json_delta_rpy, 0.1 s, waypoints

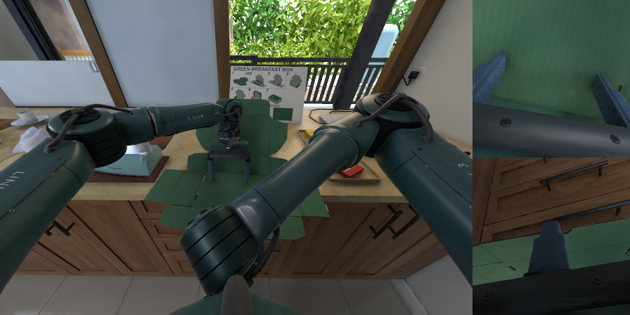R 287 9 919, 46 -4 -89, 7 100 -1, 0. L 485 24 917, -30 2 -95, 6 100 0, 100. Base. Head 0 36. Camera 114 0 1267, 81 0 -59, 0 -100 0

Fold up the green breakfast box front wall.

{"right": {"position": {"x": 7.0, "y": 4.2, "z": -15.8}, "rotation": {"roll": 0.3, "pitch": 2.1, "yaw": 0.6}}, "left": {"position": {"x": 0.0, "y": 0.9, "z": -14.7}, "rotation": {"roll": 0.4, "pitch": 0.0, "yaw": 0.1}}, "base": {"forward": -0.6, "left": -0.5, "turn_left": 0.0}}
